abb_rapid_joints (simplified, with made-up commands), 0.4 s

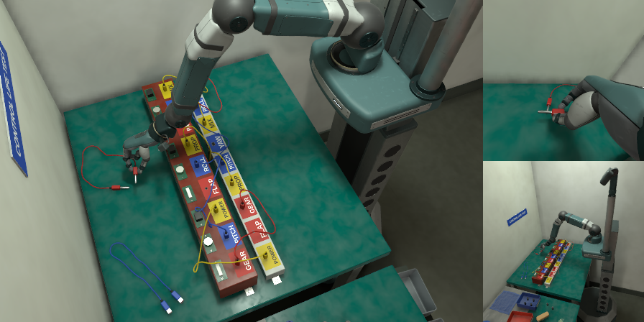R joints 9 66 93 -25 36, 701 -73 75, 30 31 -90, 79 -61 5, 4, tips 16 33 124, 16 59 126, 7 44 66. Torso joints 783. Base. Camera 689 729 1226, -21 -51 -83, -92 38 0
MoveAbsJ [9.4,66.3,92.6,-25.5,36.3], v10, fine, tool0;
g_MoveTo 3.9;
Set_thumb [15.5,33.0,124.3];
Set_index [15.8,59.5,125.6];
Set_middle [6.6,44.4,65.9];
Set_torso [782.7];
Set_base [0.0,0.0,0.0];

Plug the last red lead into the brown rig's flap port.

MoveAbsJ [7.1,58.9,104.3,-35.3,21.7], v150, fine, tool0;
g_MoveTo 0.0;
Set_thumb [15.6,42.5,122.0];
Set_index [17.8,49.6,122.7];
Set_middle [6.6,44.4,63.7];
Set_base [-0.1,0.0,0.0];
